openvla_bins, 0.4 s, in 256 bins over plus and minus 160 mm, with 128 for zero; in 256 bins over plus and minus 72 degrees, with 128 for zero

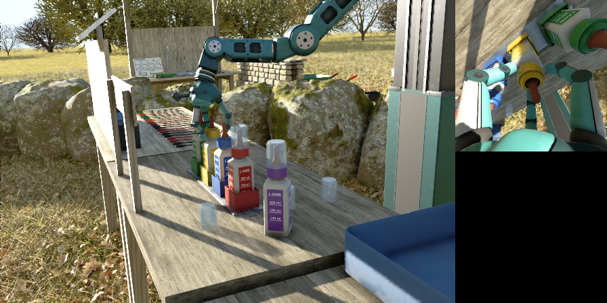R -47 -64 1321, 17 90 39, 66 -40 63, 57, tips 0 -38 152, 32 18 152, -31 18 152. Base. Camera 1250, -5 -96 -26

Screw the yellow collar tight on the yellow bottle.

128 128 127 132 47 103 101 128 128 128 128 128 128 128 128 128 128 128 128
